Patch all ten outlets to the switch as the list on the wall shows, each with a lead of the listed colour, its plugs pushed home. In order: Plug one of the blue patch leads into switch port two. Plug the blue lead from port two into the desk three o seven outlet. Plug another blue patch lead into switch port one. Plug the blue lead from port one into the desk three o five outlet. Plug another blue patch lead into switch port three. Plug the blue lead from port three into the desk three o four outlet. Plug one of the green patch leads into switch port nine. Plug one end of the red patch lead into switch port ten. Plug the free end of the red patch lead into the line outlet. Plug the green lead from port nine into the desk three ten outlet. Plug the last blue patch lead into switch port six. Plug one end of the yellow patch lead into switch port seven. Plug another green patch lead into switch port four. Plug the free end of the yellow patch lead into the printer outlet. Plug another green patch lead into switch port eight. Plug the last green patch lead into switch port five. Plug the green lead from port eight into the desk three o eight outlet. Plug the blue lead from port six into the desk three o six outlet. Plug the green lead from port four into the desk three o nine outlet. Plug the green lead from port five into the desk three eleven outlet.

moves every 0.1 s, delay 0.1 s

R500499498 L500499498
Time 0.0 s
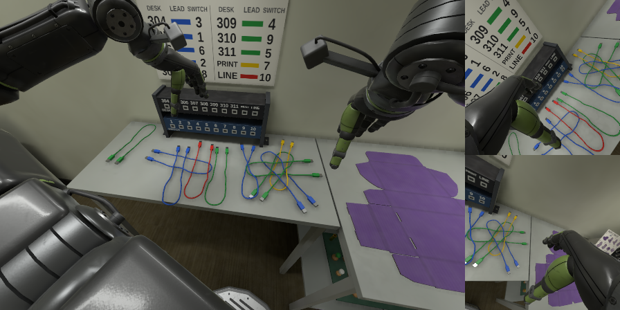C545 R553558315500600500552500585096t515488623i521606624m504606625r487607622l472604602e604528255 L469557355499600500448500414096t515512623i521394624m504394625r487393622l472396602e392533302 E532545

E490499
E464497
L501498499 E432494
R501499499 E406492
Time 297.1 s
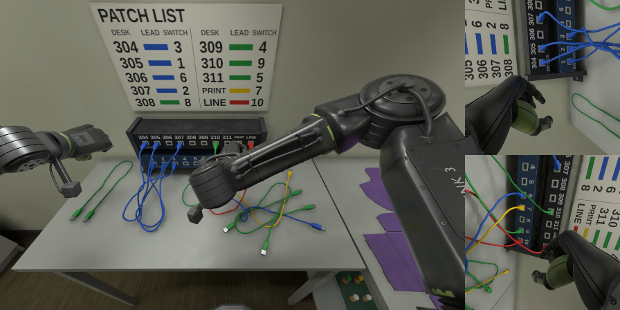C542 R510591335573560534458500591015t515526625i515568625m507543574r490540566l479539559e556532309 L395586344444571542440500420016t515475624i515432625m506456574r490460566l478461559e367551242 E500542

R504501494500518501500e475485494
R505501494500519501500e478489495
R506501494500519500500e485505501
R506502494500518501500e489512503
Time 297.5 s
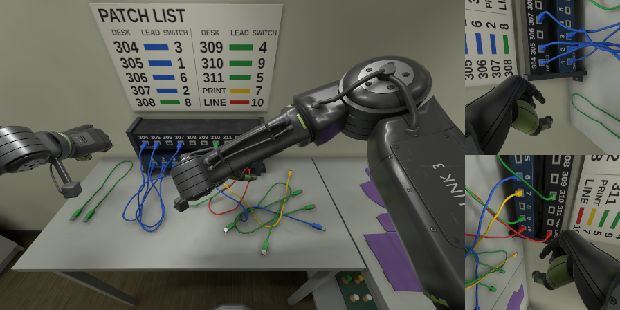C542 R512591332578561514482499598015t515526625i515568625m507543574r490540566l479539559e547529308 L395586344444571542440500420016t515475624i515432625m506456574r490460566l478461559e367551242 E500542

R506502494500518501500e487504500
R505501494500519500500e483495496
R505501494500519501500e483493495
R505502494500518501500e486493495
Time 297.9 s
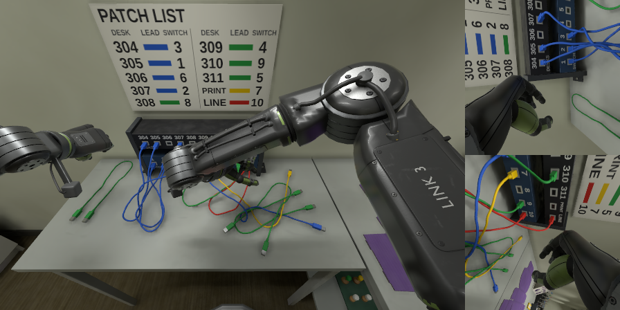C542 R514593328578562489515500599015t515526625i515568625m507543574r490540566l479539559e542528306 L395586344444571542440500420016t515475624i515432625m506456574r490460566l478461559e367551242 E500542

R506501494500518501500e487494495
R507501494500519501500e488496496
R507502494500518500500e489497496
R507501494501518500500e491498497
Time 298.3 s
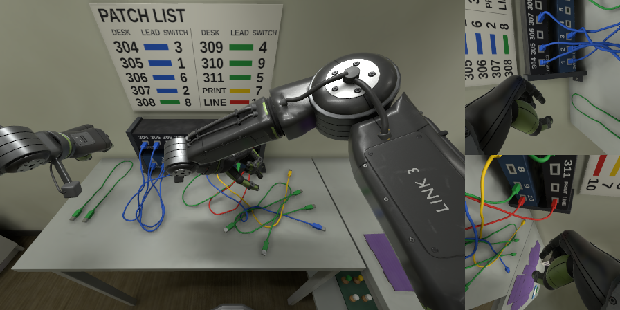C542 R516594326572562470539500592015t515526625i515568625m507543574r490540566l479539559e537526304 L395586344444571542440500420016t515475624i515432625m506456574r490460566l478461559e367551242 E500542

R506501493501519501500e491498497
R507501493500519501500e494498498
R507502494500518501500e495500499
R507502494500518500500e496501499
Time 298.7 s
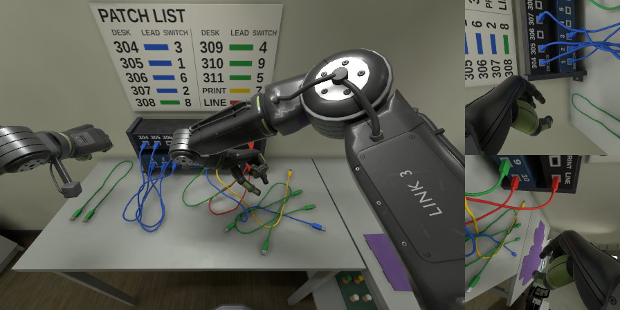C542 R518595322560563451564500577015t515526625i515568625m507543574r490540566l479539559e535525303 L395586344444571542440500420016t515475624i515432625m506456574r490460566l478461559e367551242 E500542

R507501493500518500500e497500499
R508501493501519501500e500500500
R508501493501519501500e502500500
R508501493500518500500e503501501
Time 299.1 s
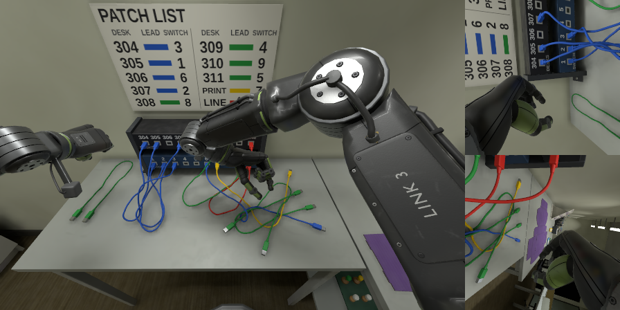C542 R520596319543564436583500556015t515526625i515568625m507543574r490540566l479539559e535525303 L395586344444571542440500420016t515475624i515432625m506456574r490460566l478461559e367551242 E500542

R508501493500518500500e504501502
R508502492501519500500e507501502
R508503492501519500500e510503503
R508504492501518501500
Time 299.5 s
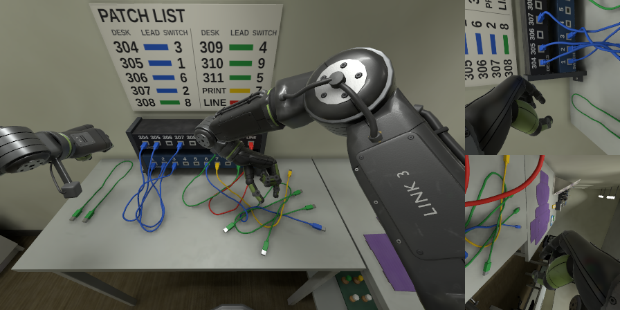C542 R523597316523564427596500530015t515526625i515568625m507543574r490540566l479539559e539525304 L395586344444571542440500420016t515475624i515432625m506456574r490460566l478461559e367551242 E500542

R507507492501518501500
R508518492500518500500e522520511
R508529492500519500500e528531514
R508534492500519500500e529535512
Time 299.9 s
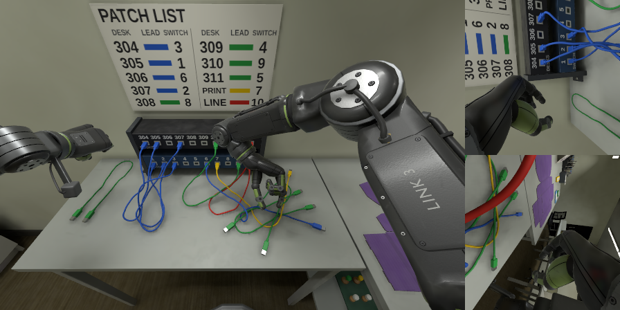C542 R525607312498565424600500498015t515526625i515568625m507543574r490540566l479539559e548533309 L395586344444571542440500420016t515475624i515432625m506456574r490460566l478461559e367551242 E500542

R508536491501518500500e528537510
R506537490501518501500e528537507
R504536489501518501500e524534504
R501534488501517500500e520530501
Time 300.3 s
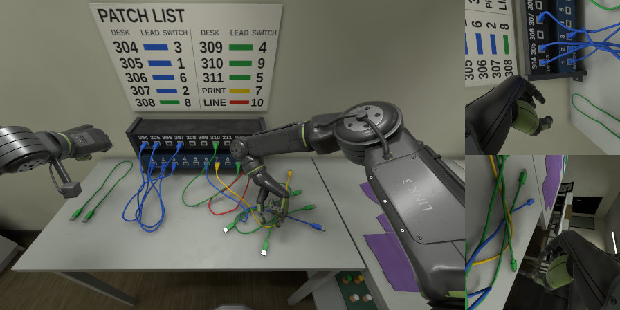C542 R526624308477566428595500470015t515526625i515568625m507543574r490540566l479539559e561548312 L395586344444571542440500420016t515475624i515432625m506456574r490460566l478461559e367551241 E500542

R499529487501514500500e514523500
R499516492500508500500e509514499
R500504497500503500500e504505499
Re499499500
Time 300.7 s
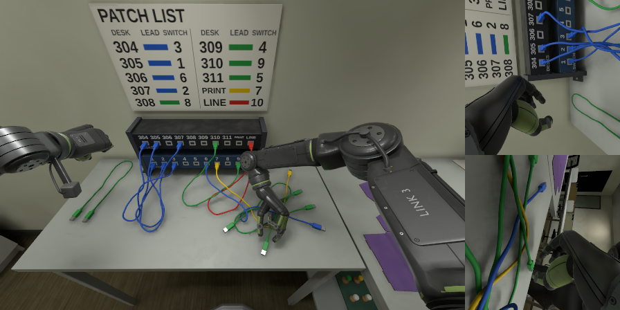C542 R525630306470566431592500460015t515526625i515568625m507543574r490540566l479539559e565555312 L395586344444571542440500420016t515475624i515432625m506456574r490460566l478461559e367551242 E500542

hold
hold
R500503492506501498500
R499507486511501496500
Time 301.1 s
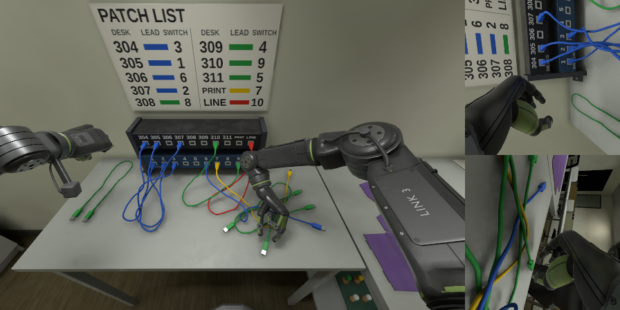C542 R525631305471569434591500460015t515526625i515568625m507543574r490540566l479539559e566554312 L395586344444571542440500420016t515475624i515432625m506456574r490460566l478461559e367551242 E500542

R499510488508500497500
R499511493e501508500
R499507497
hold
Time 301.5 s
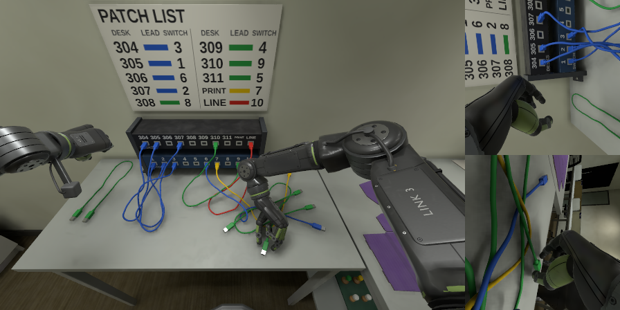C542 R524636302472574439591500460015t515526625i515568625m507543574r490540566l479539559e566555312 L395587344444571542440500420016t515475624i515432625m506456574r490460566l478461559e367551242 E500542

hold
R501499499
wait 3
R501500499
hold
hold
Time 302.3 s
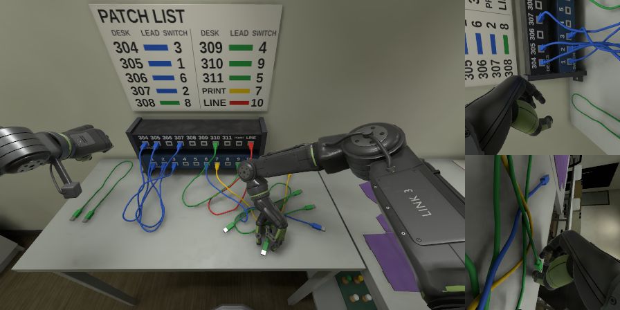C542 R524636302472574439591500460015t515526625i515568625m507543574r490540566l479539559e566555312 L395587344444571542440500420016t515475624i515432625m506456574r490460566l478461559e367551242 E500542

hold
R501499499t500506500i500495500
hold
Rt500506500i500495500
Rt500505500i500495500
Rt500505500i500495500
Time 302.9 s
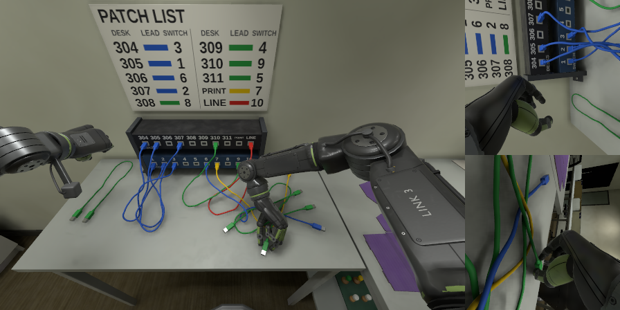C542 R524636302472574439591500460007t515532625i516563625m507543574r490540566l479539559e566555312 L395587344444571542440500420016t515475624i515432625m506456574r490460566l478461559e367551242 E500542

Rt500505500i501495500
Rt500502500i500498500
Rt500508497i501492497m500500499r500500499
Rt501515495i502486495m500500497r500500497l500500498
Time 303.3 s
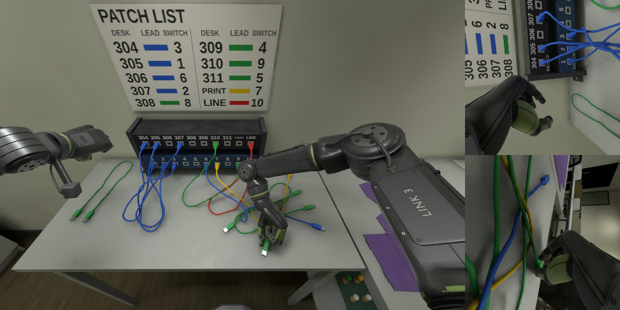C542 R524636302472574439591500460003t515534625i516561626m507543574r490540566l479539559e566555312 L395587344444571542440500420016t515475624i515432625m506456574r490460566l478461559e367551242 E500542

Rt502519492i503481492
Ri503482493m500500497r500500497l501500497
Rt502519493m500500497r500500497l501501497
Rm500500497
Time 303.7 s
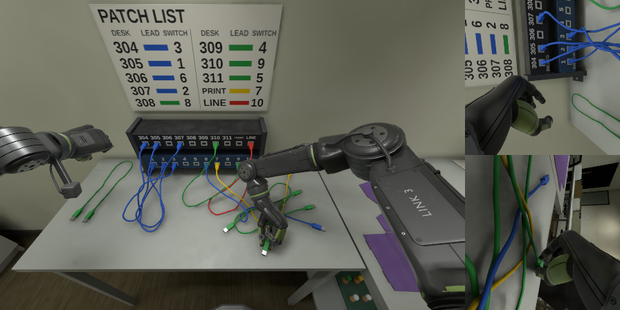C542 R524636302472574439591501460001t515536624i516559625m507544571r490540563l479539557e566555312 L395587344444571542440500420016t515475624i515432625m506456574r490460566l478461559e367551242 E500542

Ri503482493m500500497r500500497l500500498
Rm500500497r500500497l500500498
R502487502500497500500
R504466507500492500500m500500497r500501498l500501498
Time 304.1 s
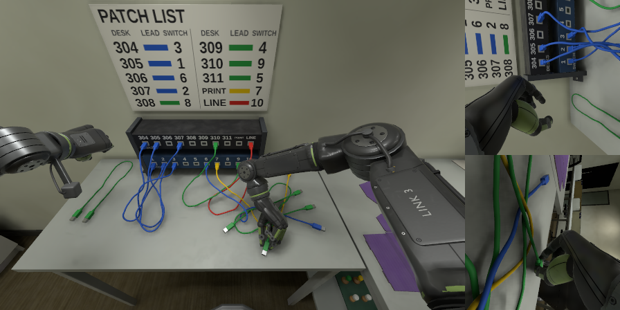C542 R524634302474574438592500461001t515536624i516559625m507544567r490540559l479540553e566554312 L395587344444571542440500420016t515475624i515432625m506456574r490460566l478461559e367551241 E500542

R503455510500488500500
R499455510500485500500m500500497r500501498
R494462509499482500500
R491469509499481500500m500501498r500501499l500501499
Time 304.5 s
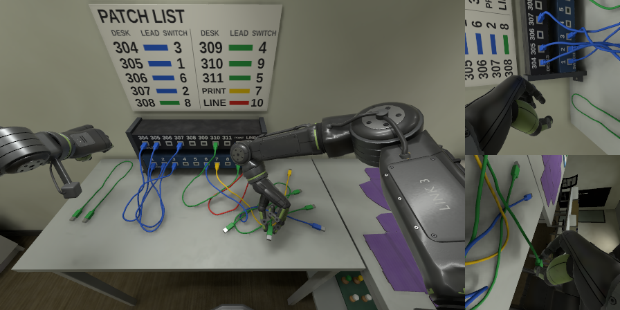C542 R524614307490574433599501486001t515536624i516559625m507544564r490541557l479540552e562543311 L395587344444571542440500420016t515475624i515432625m506456574r490460566l478461559e367551242 E500542

R489474508500482500500
R489476507500482500500e474482497
R490481507499482500500r499501499l500501499e470480495
R489485507500482500500e469480493
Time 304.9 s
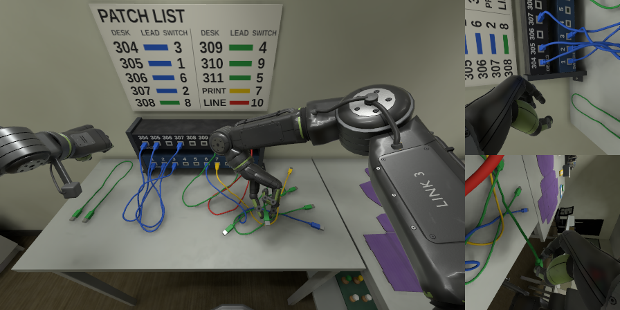C542 R520605310507573432599501511001t515536624i516559625m507545563r490542557l478541551e551535310 L395586344444571542440500420016t515475624i515432625m506456574r490460566l478461559e367551242 E500542

R489489506500482500500e472485493
R489492506500482500500e475491494
R489495506500482500500e478495495
R489495506500482500500e480496495
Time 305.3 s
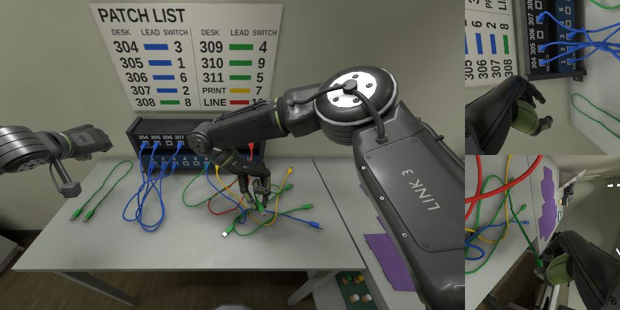C542 R515601314526573436593501538001t515536624i516559625m507545563r490542556l478542551e541530307 L395586344444571542440500420016t515475624i515432625m506456574r490460566l478461559e367551242 E500542

R489495506500482500500e482495494
R489495506500482500500e485499496
R489495506500482500500
R490495506500482500500
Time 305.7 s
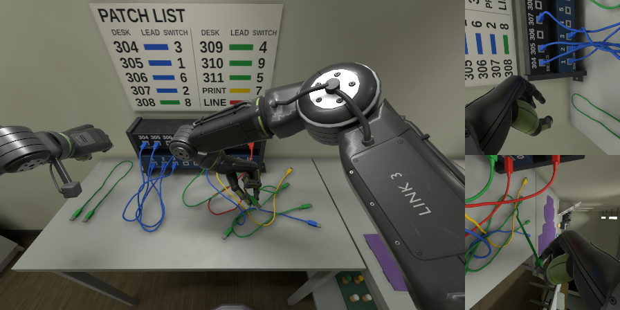C542 R510599318544572447576501565001t515536624i516559625m507545563r490542556l478542551e534529305 L395586344444571542440500420016t515475624i515432625m506456574r490460566l478461559e367551242 E500542

R490495505500481500500e491499497
R489495505500481500500e494502499
R490495505500482500500e494502499
R490495505500482500500e497503500
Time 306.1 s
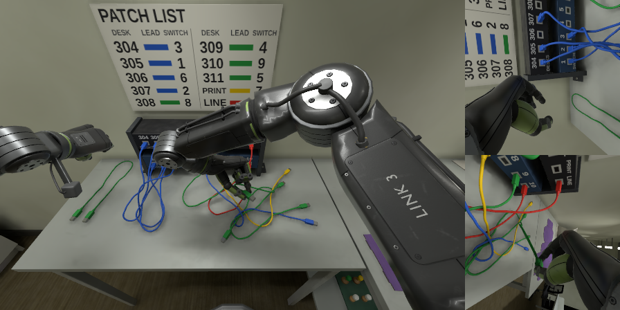C542 R506598321556572459558501582001t515536624i516559625m507545563r490542556l478542551e531529304 L395586344444571542440500420016t515475624i515432625m506456574r490460566l478461559e367551242 E500542

R490495505501482500500e498504501
R490495505501482500500e499503501
R490495505500482500500e500503501
R490495505500482500500e502507503
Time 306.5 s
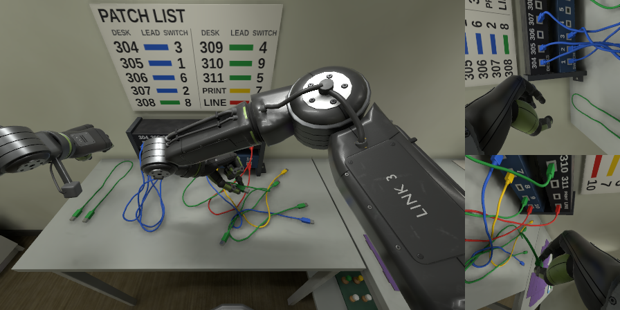C542 R501596324566572477533500594001t515536624i516559625m507545563r490542556l478542551e531530304 L395586344444571542440500420016t515475624i515432625m506456574r490460566l478461559e367551242 E500542

R491495505500482500500e504508504
R491495505500482500500e504506503
R491496504500482500500e505505503
R491495504500482500500e506507504
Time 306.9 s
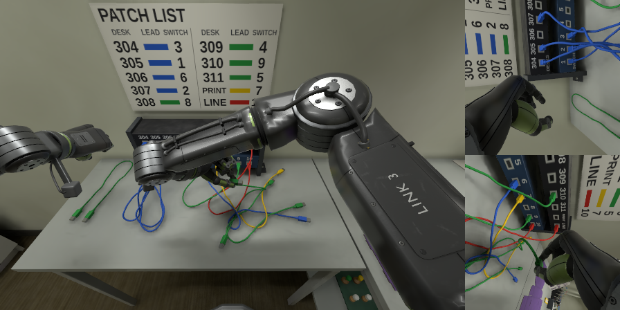C542 R497594327570571496505500600001t515536624i516559625m507545563r490542556l478542551e534533306 L395586344444571542440500420016t515475624i515432625m506456574r490460566l478461559e367551242 E500542

R491495505500482500500e508510505
R491495505501482500500e510513506
R492495505501482500500e510514506
R492495505500482499500e510511505
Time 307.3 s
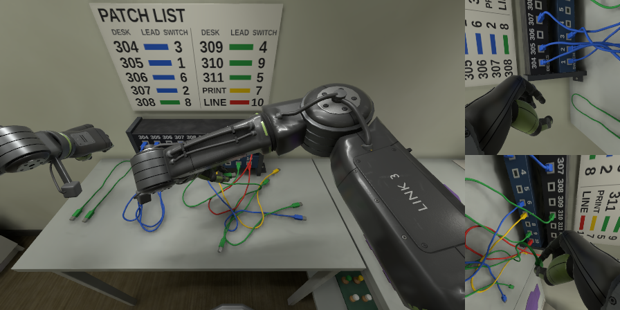C542 R492592331569571516477500597001t515536624i516559625m507545563r490542556l478542551e538538309 L395586344444571542440500420016t515475624i515432625m506456574r490460566l478461559e367551242 E500542

R492495505500482499500t503518494r500501500e510504503
R491495504501482500500e509498501
R492495504501482500500e513504503
R492495505500481500500e514506503
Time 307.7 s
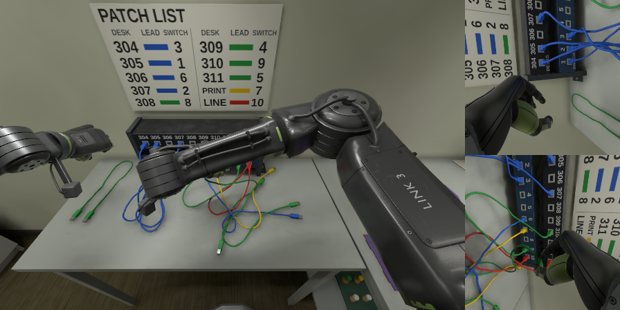C542 R488590334562570535451500587001t515536624i516559625m507545563r490543556l478542551e543540310 L395586344444571542440500420016t515475624i515432625m506456574r490460566l478461559e367551242 E500542

R493495506500482500500
R493495506501482500500
R492495505501482500500
R492495505500482500500
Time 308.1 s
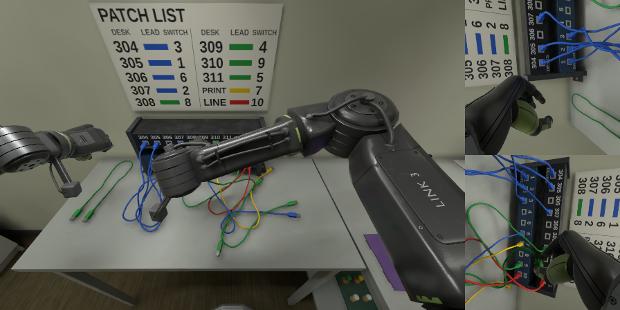C542 R483588337550569552429499570001t515536624i516559625m507545563r490543556l478542551e550539311 L395586344444571542440500420016t515475624i515432625m506456574r490460566l478461559e367551242 E500542

R493495505500482500500
R493495505500482500500
R493495506500482500500
R493495506500481501500
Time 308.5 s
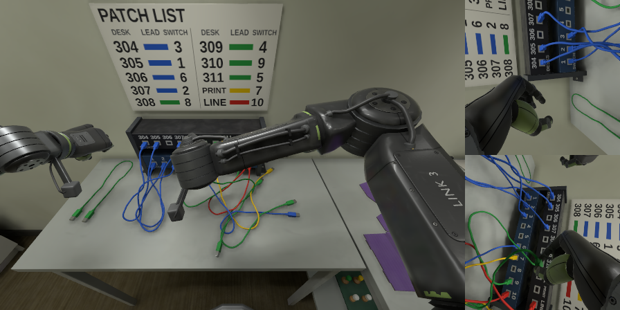C542 R478586341532569565411500545001t515536624i516559625m507545563r490543556l478542551e558539311 L395586344444571542440500420016t515475624i515432625m506456574r490460566l478461559e367551242 E500542

R493495506501481501500e517498498
R493496507501482500500e516498498
R494500507500482500500
R495507508500482501500
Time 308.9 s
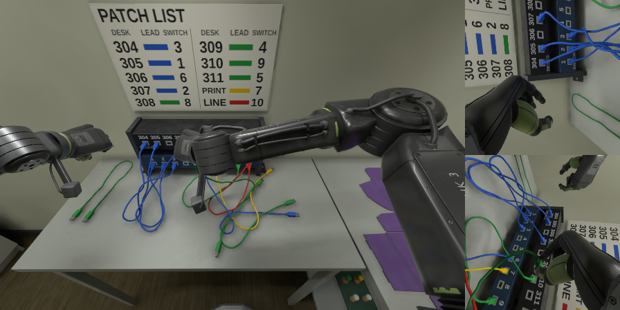C542 R474586345513568572402500518001t515536624i516559625m507545563r490543556l478542551e566539310 L395586344444571542440500420016t515475624i515432625m506456574r490460566l478461559e367551242 E500542

R496518510500485501500
R499531511500490500500
R498538510500492500500
R495539510501493500500
